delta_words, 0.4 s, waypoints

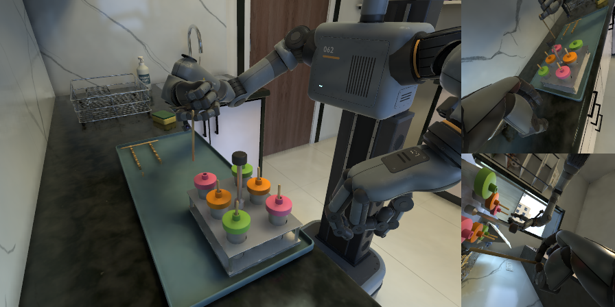R -79 181 485, -18 4 -98, 93 -31 -18, 0, tips 17 37 107, 24 52 108, 6 45 65, -13 42 58. L 182 269 276, 0 100 1, 99 0 -12, 30, tips 16 -23 124, 26 -70 124, 6 -70 124, -13 -40 66. Base. Camera 428, -1 48 88, 100 2 0

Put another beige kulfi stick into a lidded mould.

R right 15 down 3 near 15 tipnear 4 ccw 3 tipleft 2t501503499i500498499m500500500r500499501 L up 1 tipaway 0 open 1t500501500i500500500m500500500r500500500 B500500500
